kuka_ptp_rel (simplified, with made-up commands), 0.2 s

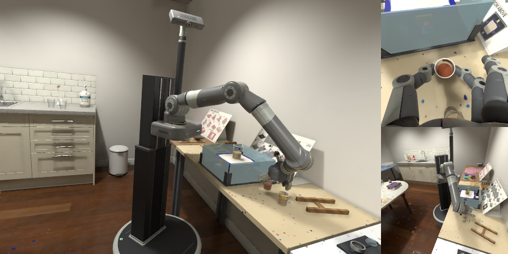R joints 9 67 3 65 -4 101 -89, 626 66 64, -43 56 -71, 78 63 2, 35, tips 0 -30 176, 30 95 177, 0 28 178, -30 95 176. Torso joints 811. Base. Camera 797 -1028 516, -51 83 -20, 84 54 10

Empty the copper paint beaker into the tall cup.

PTP_REL {A1 0.28, A2 -3.53, A3 0.32, A4 1.57, A5 -1.26, A6 2.28, A7 0.01}
GRIP(20.2)
